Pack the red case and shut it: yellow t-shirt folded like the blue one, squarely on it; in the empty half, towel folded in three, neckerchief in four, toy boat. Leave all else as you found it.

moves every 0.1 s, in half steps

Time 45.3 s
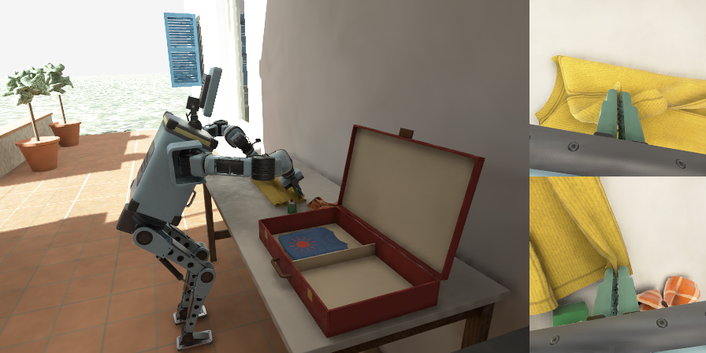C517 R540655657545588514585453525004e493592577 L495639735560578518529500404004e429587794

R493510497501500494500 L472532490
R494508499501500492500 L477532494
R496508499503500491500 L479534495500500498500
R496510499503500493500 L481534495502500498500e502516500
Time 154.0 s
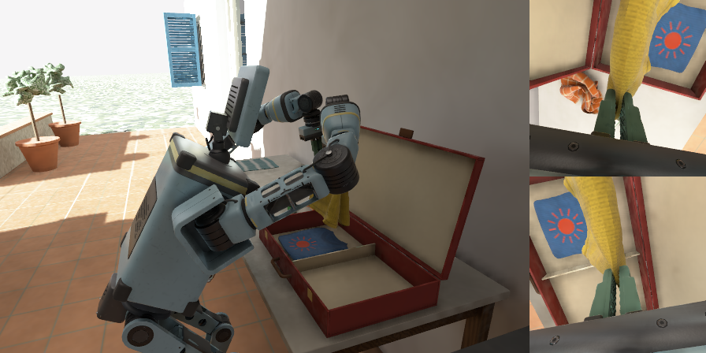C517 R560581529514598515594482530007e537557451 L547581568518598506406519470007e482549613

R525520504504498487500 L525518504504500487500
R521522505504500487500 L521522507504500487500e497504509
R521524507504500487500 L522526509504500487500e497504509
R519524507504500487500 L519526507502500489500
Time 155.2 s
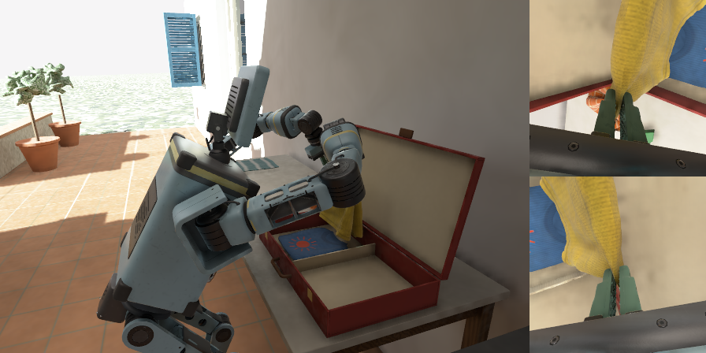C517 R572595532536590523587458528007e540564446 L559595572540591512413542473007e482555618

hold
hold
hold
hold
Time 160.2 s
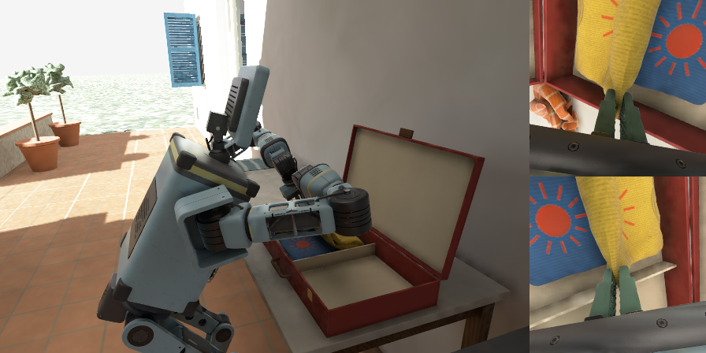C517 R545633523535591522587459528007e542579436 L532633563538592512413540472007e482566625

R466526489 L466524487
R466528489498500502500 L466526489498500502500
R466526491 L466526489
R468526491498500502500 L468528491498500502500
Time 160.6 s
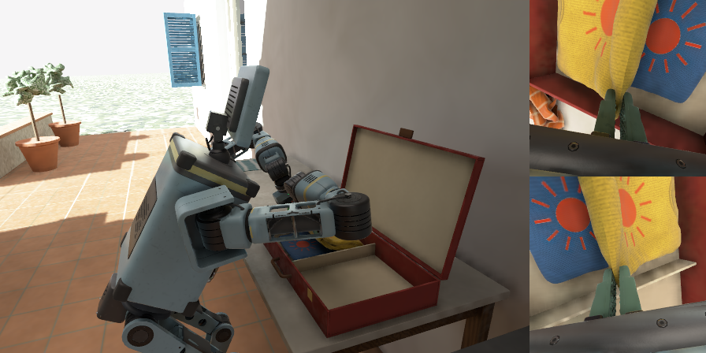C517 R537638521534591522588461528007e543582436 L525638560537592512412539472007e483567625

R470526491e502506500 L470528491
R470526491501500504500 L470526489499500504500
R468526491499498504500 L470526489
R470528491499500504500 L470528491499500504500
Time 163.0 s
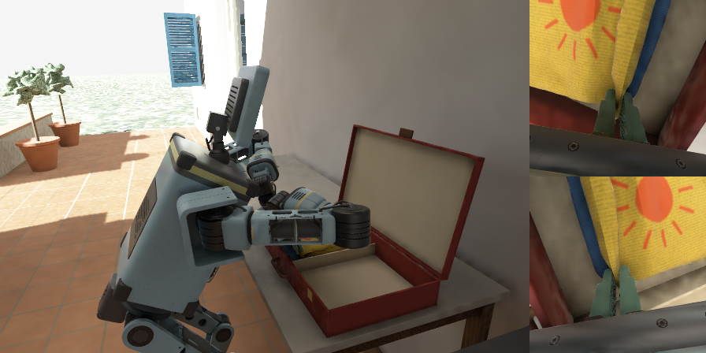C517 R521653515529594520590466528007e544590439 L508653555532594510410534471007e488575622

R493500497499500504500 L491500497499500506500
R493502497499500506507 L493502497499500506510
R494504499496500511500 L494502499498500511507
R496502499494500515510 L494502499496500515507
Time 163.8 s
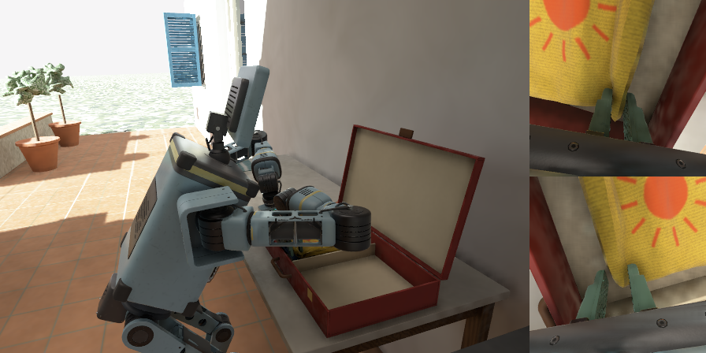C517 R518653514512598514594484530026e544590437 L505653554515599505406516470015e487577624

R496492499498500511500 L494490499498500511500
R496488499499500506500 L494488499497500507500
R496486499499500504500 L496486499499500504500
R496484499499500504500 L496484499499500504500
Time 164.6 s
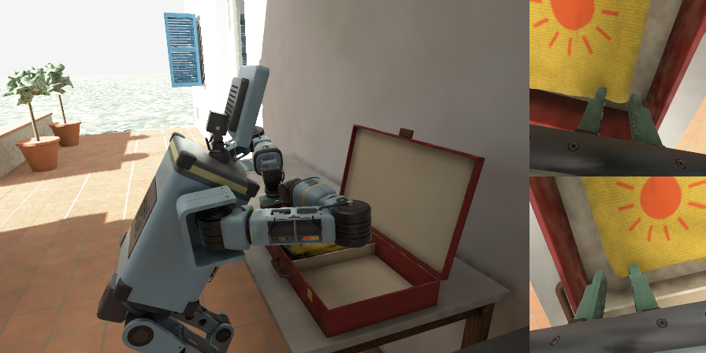C517 R517644514504599512595492530029e543586436 L504644554508600502405508470029e484571625

R511448504499500504500e497466494 L509448503499500504500
R517432503499500506500 L515432506499500506500
R517422505499500506500 L519422507499500506500
R517422505497500507500 L519422507499500506500
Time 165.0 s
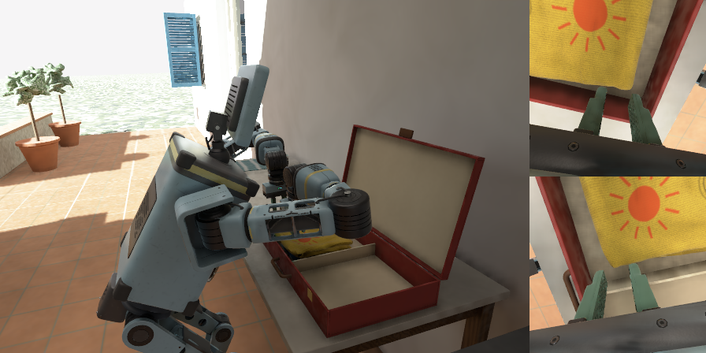C517 R520631515501599512595496530029e542579435 L507630554504600501405504470029e481566626

R519422507497500507500 L519424505499500506500
R519424507499500506503 L519424507499500506503e489470494
R521426507 L519426507e487468494
R521428507e491462508 L521428507e489470492
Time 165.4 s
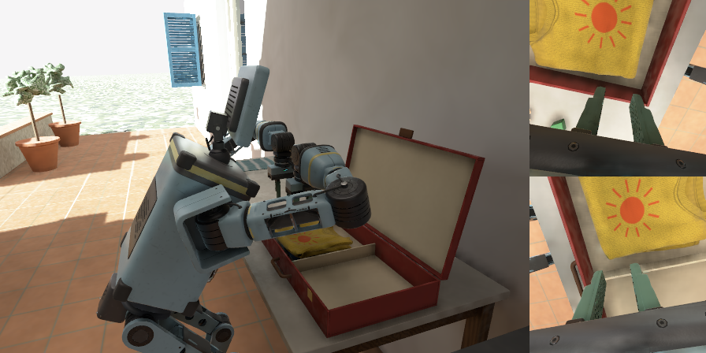C517 R524614516497599511595500530032e541572436 L511614556500600500405500470032e479560625

R521430507e489460510 L521430507e492472491
R521432507 L521432507500498500500e494474489
R523432506 L523432506
R521436507 L521436507
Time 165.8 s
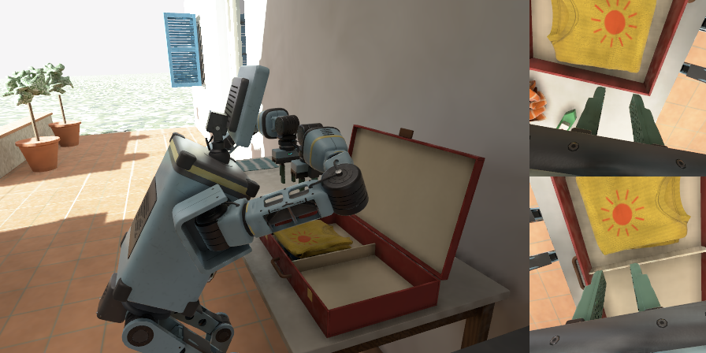C517 R528599518497599511595500531032e539565438 L516599557500600500405500469032e477554623

R513460504 L513460504
R504486501 L504486501
hold
hold
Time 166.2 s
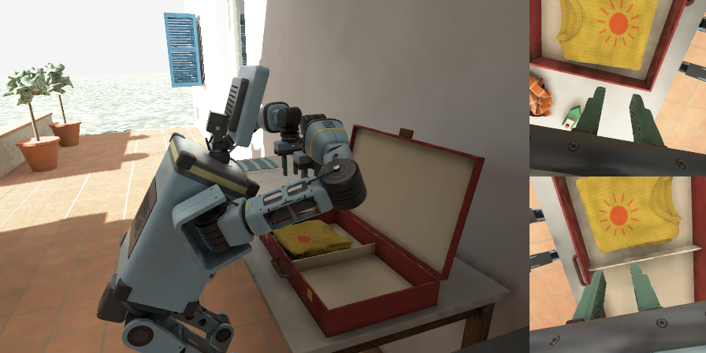C517 R530594518497599511595500531032e538563439 L518594558500600500405500469032e477553622

R508520497499502496496
R514538496499502492492
R517550493498500490500
R519552493498500490494
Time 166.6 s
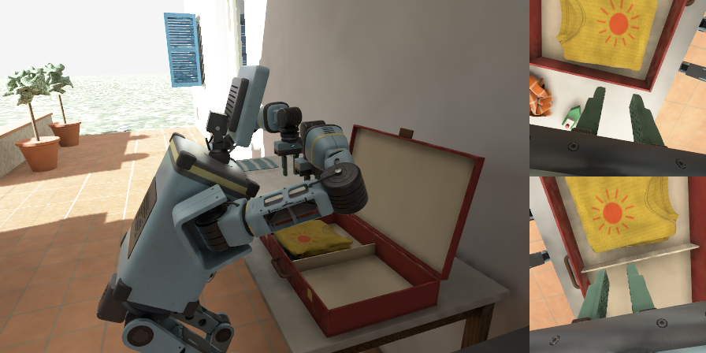C517 R532600518501599510595496530024e539565438 L518594558500600500405500469032e477552622

R521558491498500488500e503518483
R521560491500500488493
R523564490500500486500
R525568490498502486497
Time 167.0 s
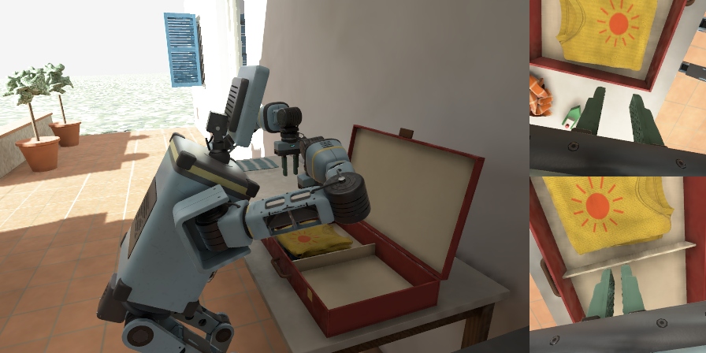C517 R537613516510599509595487530011e540570435 L517594558500600500405500469032e477553622

R525570490498502486500
R523570490500500486494
R521568491500500488500e504530487
R521568493498500490500e503524495
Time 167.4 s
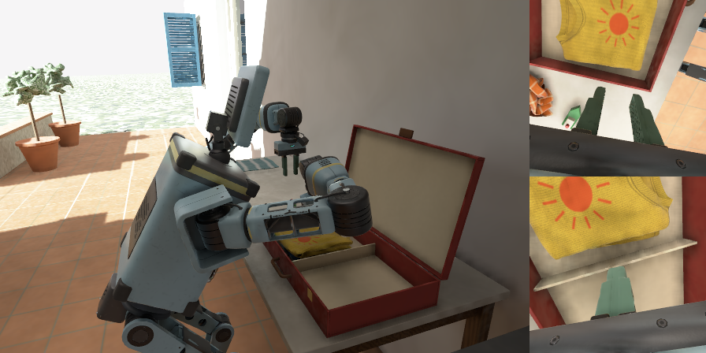C517 R542628514520598509593478529000e541577433 L518594558500600500405500469032e477553622

R517568495499500494500
R516564497
R514560498
R512556498
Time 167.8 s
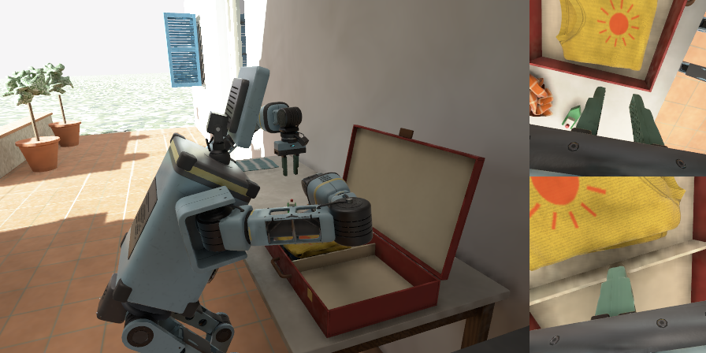C517 R546642513522597508593476529000e542584432 L518594558500600500405500469032e477553622

R510552498
R508544499
R504526499
R502510500
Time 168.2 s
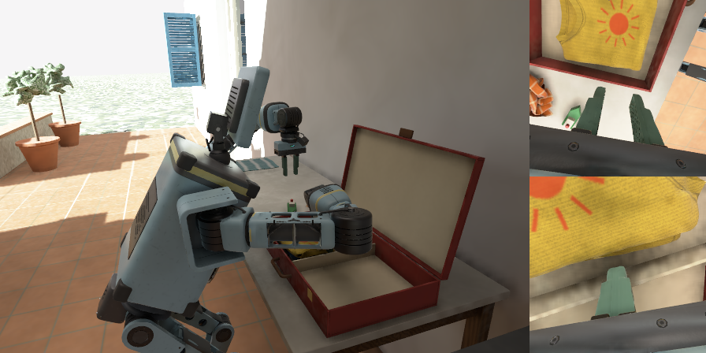C517 R547651513522597508593476529000e543589432 L518594558500600500405500469032e477553622

hold
hold
hold
R500504502
R502508502
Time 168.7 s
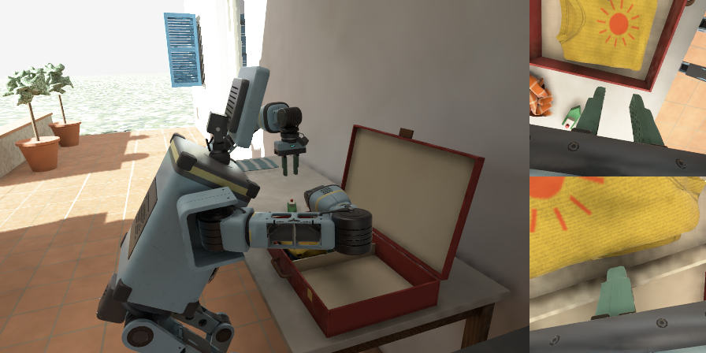C517 R547652513523597508593476529000e543590432 L518594558500600500405500469032e477553622

R502510502
R504510501
R504512501
R502512502
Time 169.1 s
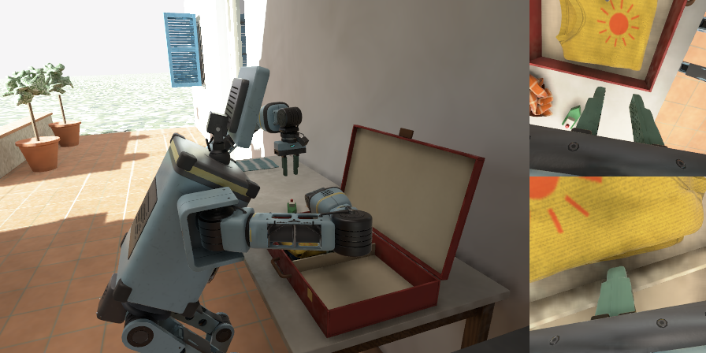C517 R548654513522597508593476529000e543591433 L518594558500600500405500469032e477553622

R502510502
R504510501
R504512501e500498502
R504512501
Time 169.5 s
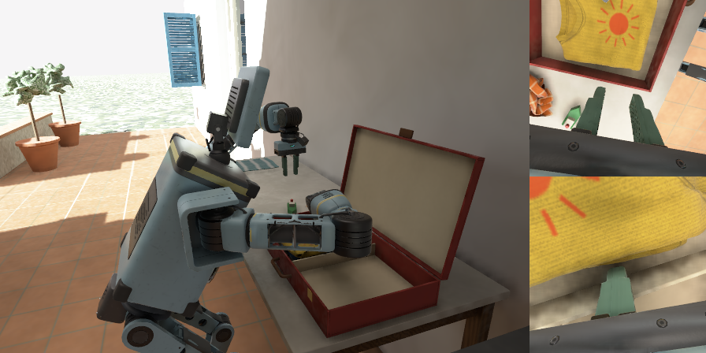C517 R549657514522597508593476529000e543592433 L518594558500600500405500469032e477553622

R505508503
R505510503
R507508503
R509506505
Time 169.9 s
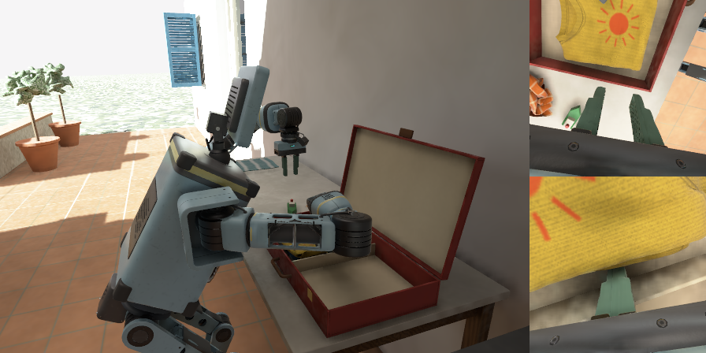C517 R550659514522597508593476529000e543593434 L518594558500600500405500469032e477553622

R509504505
R509504505
R511504504
R511502506
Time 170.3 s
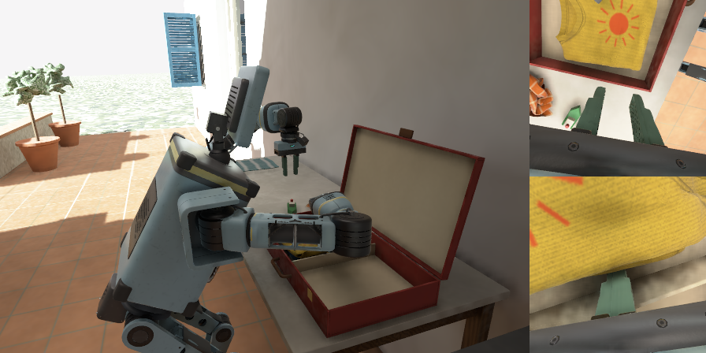C517 R552660515522597508593476529000e543593435 L518594558500600500405500469032e477553622

R509502507
R509500507
R509500507
R509500507
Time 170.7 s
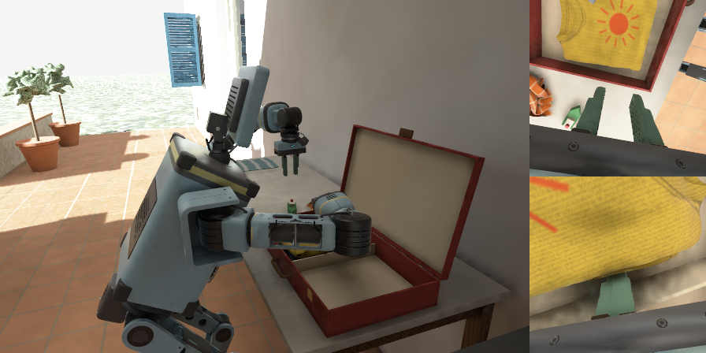C517 R554660517522597508593476529000e544594436 L518594558500600500405500469032e477553622

R509502507
R511500506
R511500506
R511500506
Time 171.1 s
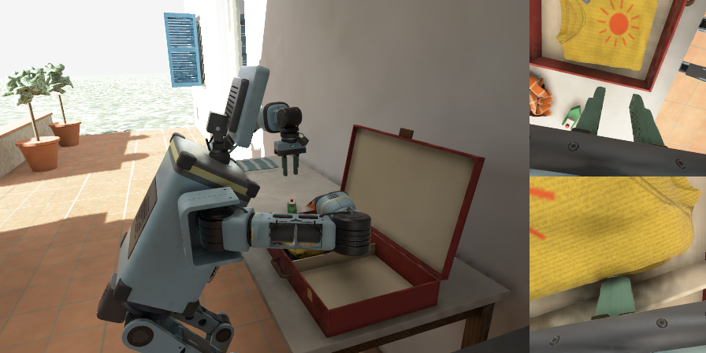C517 R556660518522597508593476529000e544594438 L518594558500600500405500469032e477553622

R509500505
R509500505
R509500507
R511500506
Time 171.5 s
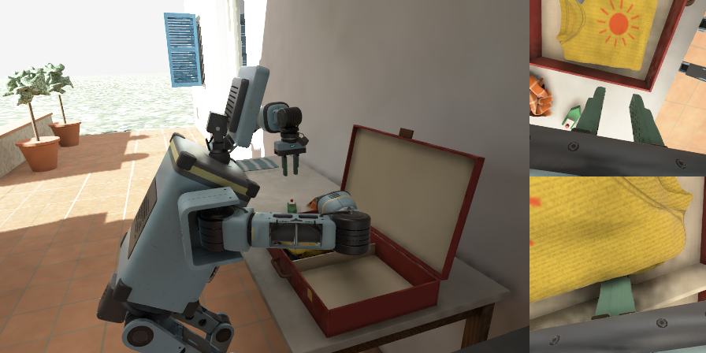C517 R558660519522597508593476529000e544594439 L518594558500600500405500469032e477553622

R511500506
R509502505
R509502505
R511500506
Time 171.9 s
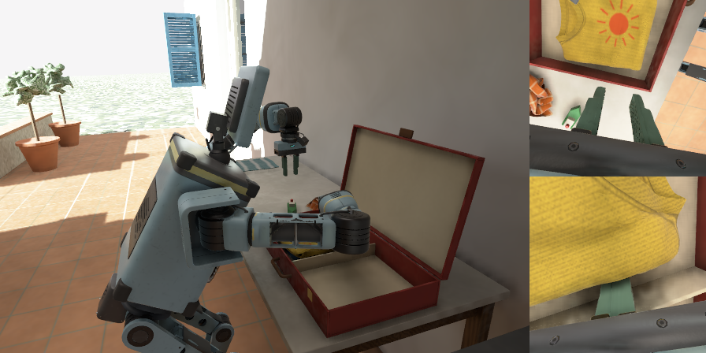C517 R561660521522597508593476529000e544594440 L518594558500600500405500469032e477553622

R511500506
R509500507
R509500505
R509500505
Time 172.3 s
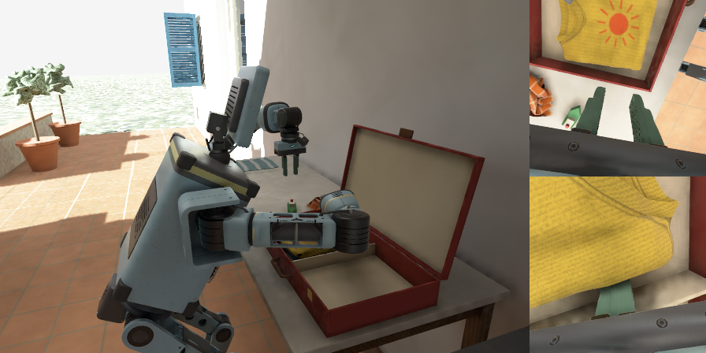C517 R563660522522597509593476529000e544595441 L518594558500600500405500469032e477553622

R511500506500500498500
R511500506
R511500504
R509500505
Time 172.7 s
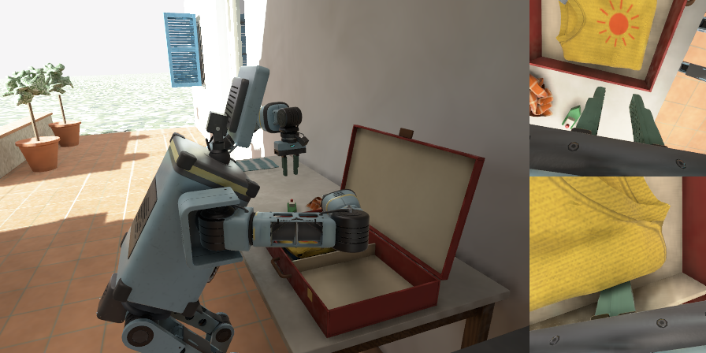C517 R565660523523597508593475529000e544595443 L518594558500600500405500469032e477553622

R509500507
R509500507
R511500506
R509500507
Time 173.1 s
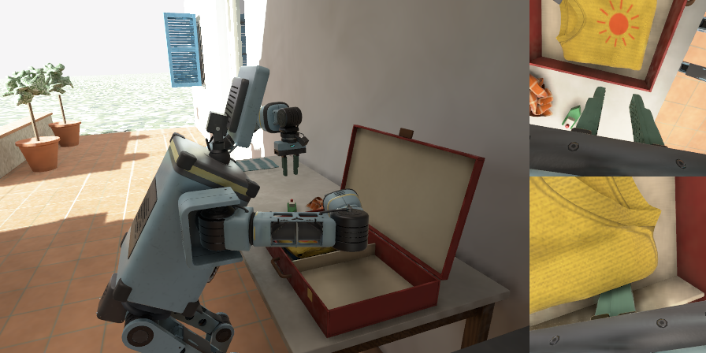C517 R567660524523597508593476529000e545595444 L518594558500600500405500469032e477553622

R507500503
hold
hold
hold
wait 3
